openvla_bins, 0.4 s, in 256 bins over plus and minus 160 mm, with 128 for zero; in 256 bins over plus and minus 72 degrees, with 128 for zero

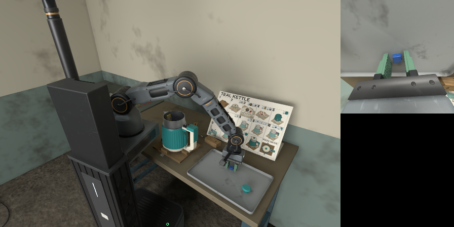R 317 271 969, 6 88 47, -83 -22 51, 31. Base. Camera 736, -6 -88 -47

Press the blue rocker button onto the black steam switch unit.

128 129 128 128 128 128 0 128 128 128
